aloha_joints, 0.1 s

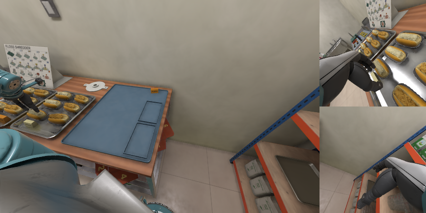R joints 77 57 -31 122 67 -107 45, 482 -299 272, 0 0 -100, 100 0 0, 96, tips 15 -12 123, 21 106 124, 4 106 125. L joints 101 122 -97 86 54 -71 73, 147 803 104, -1 1 -100, 20 -98 -1, 47, tips 15 -15 125, 21 -77 125, 4 -78 125. Torso joints 253. Base. Head 32 44. Camera 160 43 491, 61 38 -69, 52 -85 0
[1.770, 2.129, -1.687, 1.503, 0.936, -1.246, 1.282, 0.49, 0.015, -0.015, 0.125, 0.021, -0.077, 0.125, 0.004, -0.078, 0.125, 1.336, 0.995, -0.534, 2.123, 1.168, -1.870, 0.785, 1.00, 0.015, -0.012, 0.123, 0.021, 0.106, 0.124, 0.004, 0.106, 0.125, 0.253, 0.000, 0.000, 0.000, 0.550, 0.768]

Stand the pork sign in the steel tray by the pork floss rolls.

[1.759, 2.094, -1.674, 1.621, 0.932, -1.281, 1.327, 0.42, 0.015, -0.019, 0.125, 0.022, -0.075, 0.125, 0.004, -0.074, 0.126, 1.335, 0.996, -0.533, 2.123, 1.168, -1.869, 0.785, 1.00, 0.015, -0.012, 0.123, 0.021, 0.106, 0.124, 0.004, 0.106, 0.125, 0.253, 0.000, 0.000, 0.000, 0.547, 0.769]
